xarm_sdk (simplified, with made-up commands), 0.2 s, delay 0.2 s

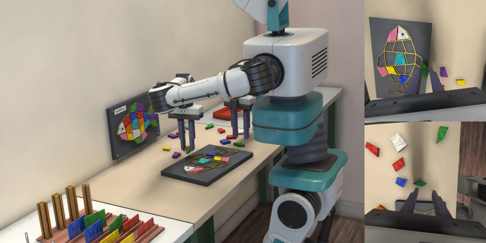R 308 -188 60, 0 1 -100, -97 22 0, 45. L 445 10 63, 1 0 -100, 99 11 1, 26. Base. Camera -524 1592 751, 50 -81 -30, -86 -51 -8
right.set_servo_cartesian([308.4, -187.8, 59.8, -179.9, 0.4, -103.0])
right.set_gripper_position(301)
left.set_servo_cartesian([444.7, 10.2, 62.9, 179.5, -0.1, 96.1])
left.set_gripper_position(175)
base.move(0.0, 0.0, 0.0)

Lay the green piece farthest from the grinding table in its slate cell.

right.set_servo_cartesian([267.9, -303.8, 59.7, -179.9, 0.0, -111.6])
left.set_servo_cartesian([364.2, -41.1, 62.6, 179.7, -0.2, 64.3])
left.set_gripper_position(135)
